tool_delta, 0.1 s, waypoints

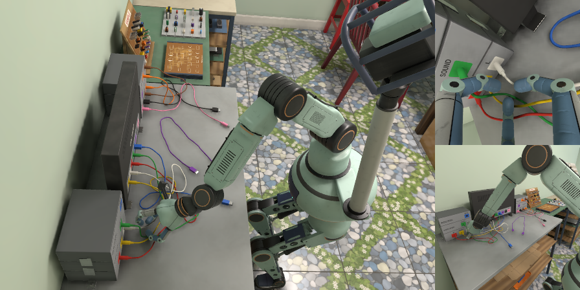R -131 1080 645, -75 66 -4, 65 75 10, 25, tips 0 -19 132, 16 10 132, -19 12 133. Base. Camera 1123, 7 73 68, 100 -9 0

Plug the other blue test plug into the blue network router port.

R513531426489475458497t500501500i501501500m502497500 B500500500
